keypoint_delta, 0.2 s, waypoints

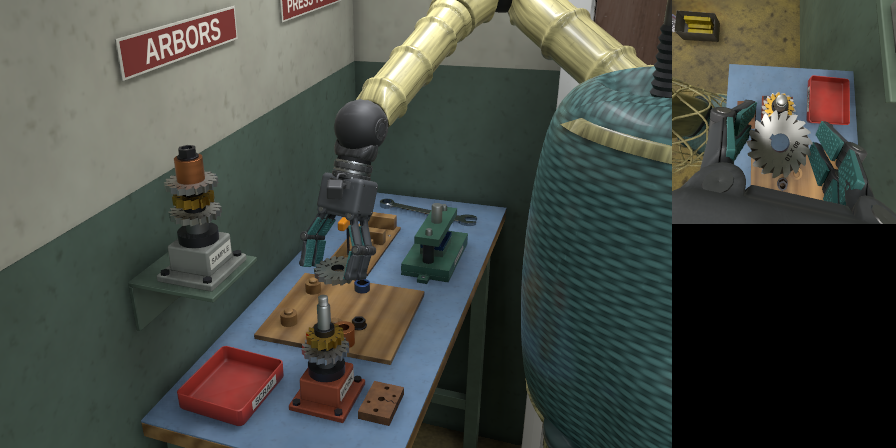R -23 540 996, -23 91 -35, -80 3 59, 78. Camera 774, -1 42 91, 100 3 0

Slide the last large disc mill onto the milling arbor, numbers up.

R490499490514499507506497474
